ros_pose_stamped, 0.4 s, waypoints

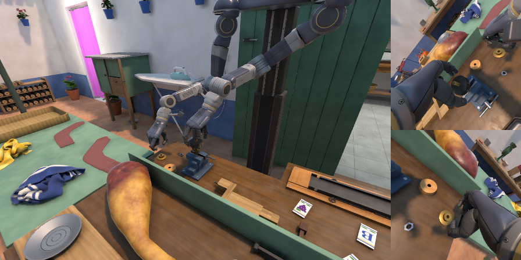R 504 -333 59, 0 0 -100, 100 7 0, 24, tips 16 20 106, 16 74 108, 6 44 74, -10 40 66, -21 39 59. L 473 -122 163, 0 0 -100, -94 34 0, 74, tips 15 -2 125, 24 -91 126, 6 -91 125, -10 -40 66, -21 -39 59. Base. Camera 996 284 555, -70 -55 -46, -60 80 -4
right_pose: {position: {x: 0.5042, y: -0.3330, z: 0.0585}, orientation: {x: -0.683, y: -0.731, z: 0.000, w: 0.002}}
right_gripper: {position: 0.0242}
right_thumb: {thumb_x: 0.0161, thumb_y: 0.0198, thumb_z: 0.1061}
right_index: {index_x: 0.0164, index_y: 0.0743, index_z: 0.1076}
right_middle: {middle_x: 0.0063, middle_y: 0.0435, middle_z: 0.0741}
right_ring: {ring_x: -0.0097, ring_y: 0.0401, ring_z: 0.0660}
right_little: {little_x: -0.0215, little_y: 0.0389, little_z: 0.0591}
left_pose: {position: {x: 0.4735, y: -0.1217, z: 0.1630}, orientation: {x: 0.573, y: -0.819, z: -0.001, w: 0.001}}
left_gripper: {position: 0.0741}
left_thumb: {thumb_x: 0.0151, thumb_y: -0.0020, thumb_z: 0.1247}
left_index: {index_x: 0.0240, index_y: -0.0909, index_z: 0.1255}
left_middle: {middle_x: 0.0058, middle_y: -0.0914, middle_z: 0.1253}
left_ring: {ring_x: -0.0097, ring_y: -0.0401, ring_z: 0.0657}
left_little: {little_x: -0.0210, little_y: -0.0387, little_z: 0.0595}
base: {forward: 0.0000, left: 0.0000, turn_left: 0.000}

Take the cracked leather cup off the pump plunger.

right_pose: {position: {x: 0.5042, y: -0.3331, z: 0.0585}, orientation: {x: -0.683, y: -0.731, z: 0.000, w: 0.002}}
right_thumb: {thumb_x: 0.0163, thumb_y: 0.0190, thumb_z: 0.1069}
right_index: {index_x: 0.0162, index_y: 0.0745, index_z: 0.1074}
right_middle: {middle_x: 0.0063, middle_y: 0.0431, middle_z: 0.0737}
right_ring: {ring_x: -0.0098, ring_y: 0.0400, ring_z: 0.0661}
right_little: {little_x: -0.0215, little_y: 0.0390, little_z: 0.0590}
left_pose: {position: {x: 0.4737, y: -0.1217, z: 0.1532}, orientation: {x: 0.573, y: -0.819, z: 0.000, w: 0.000}}
left_gripper: {position: 0.0625}
left_thumb: {thumb_x: 0.0152, thumb_y: -0.0070, thumb_z: 0.1247}
left_index: {index_x: 0.0239, index_y: -0.0838, index_z: 0.1255}
left_middle: {middle_x: 0.0058, middle_y: -0.0831, middle_z: 0.1254}
left_ring: {ring_x: -0.0102, ring_y: -0.0401, ring_z: 0.0657}
left_little: {little_x: -0.0213, little_y: -0.0392, little_z: 0.0597}
